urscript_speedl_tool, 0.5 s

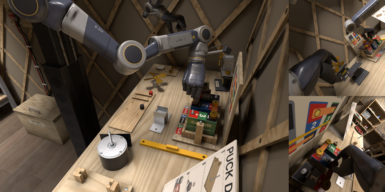R 180 442 601, 1 100 0, -29 0 -96, 10, tips 14 30 125, 16 64 125, 7 45 63, -10 43 56, -22 41 51. L 167 314 981, 36 85 -37, -59 52 61, 31, tips 15 -15 125, 15 -78 125, 6 -43 74, -10 -41 66, -22 -39 59. Base. Camera 574, -3 57 82, 100 5 0

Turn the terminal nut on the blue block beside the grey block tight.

speedl(in_tool([0.001, 0.002, -0.001, -0.01, 0.00, -1.18]), a=5) # right
rq_move(216) # right
set_thumb([-0.005, -0.034, 0.008]) # right
set_index([-0.002, 0.020, 0.004]) # right
set_middle([0.000, 0.000, 0.000]) # right
set_ring([0.000, 0.000, 0.000]) # right
set_little([0.000, 0.000, 0.000]) # right
speedl(in_tool([0.000, 0.000, 0.000, 0.00, 0.00, 0.00]), a=5) # left
rq_move(174) # left
set_thumb([0.000, 0.000, 0.000]) # left
set_index([0.000, 0.000, 0.000]) # left
set_middle([0.000, 0.000, 0.000]) # left
set_ring([0.000, 0.000, 0.000]) # left
set_little([0.000, 0.000, 0.000]) # left
set_base([0.000, 0.000, 0.000])
